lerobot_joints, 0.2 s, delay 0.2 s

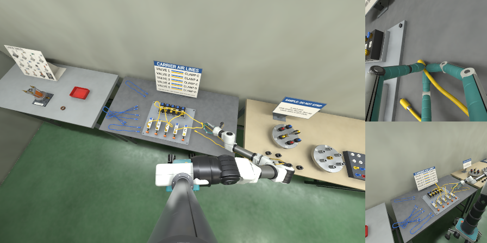R joints -20 70 -36 116 -23 -6 -114, 420 -232 20, 60 50 -62, -48 -39 -78, 3, tips 0 -11 199, 5 3 200, -5 4 200. Torso joints 502. Base. Head -2 69. Camera 29 -13 1141, 36 -1 -93, -4 -100 -1
{"j1.pos": -19.9, "j2.pos": 70.4, "j3.pos": -36.5, "j4.pos": 115.6, "j5.pos": -23.1, "j6.pos": -6.4, "j7.pos": -113.6, "grip.pos": 2, "thumb_x.pos": 0.0, "thumb_y.pos": -10.8, "thumb_z.pos": 199.2, "index_x.pos": 5.2, "index_y.pos": 3.3, "index_z.pos": 199.6, "middle_x.pos": -5.4, "middle_y.pos": 4.0, "middle_z.pos": 199.9, "t1.pos": 501.6, "forward.pos": 0.0, "left.pos": 0.0, "turn_left.pos": 0.0, "pan.pos": -2.1, "tilt.pos": 68.8}

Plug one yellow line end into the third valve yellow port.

{"j1.pos": -23.0, "j2.pos": 75.1, "j3.pos": -32.8, "j4.pos": 120.5, "j5.pos": -22.8, "j6.pos": -8.1, "j7.pos": -110.7, "grip.pos": 11, "thumb_x.pos": 0.0, "thumb_y.pos": 7.6, "thumb_z.pos": 191.6, "index_x.pos": -18.2, "index_y.pos": -10.1, "index_z.pos": 187.8, "middle_x.pos": 18.1, "middle_y.pos": -10.4, "middle_z.pos": 188.0, "t1.pos": 501.6, "forward.pos": 0.0, "left.pos": 0.0, "turn_left.pos": 0.0, "pan.pos": -2.1, "tilt.pos": 68.8}
